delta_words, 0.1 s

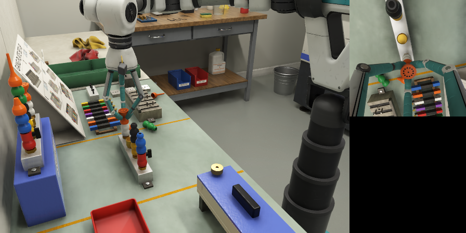R -152 401 768, -5 100 1, -95 -5 32, 9, tips 0 -10 198, 9 6 199, -10 6 199. Base. Camera 510, -1 47 88, 100 1 0

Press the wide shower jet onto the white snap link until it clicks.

R up 2 tipaway 0 open 1t500499500i501501500m499500500 B500500500
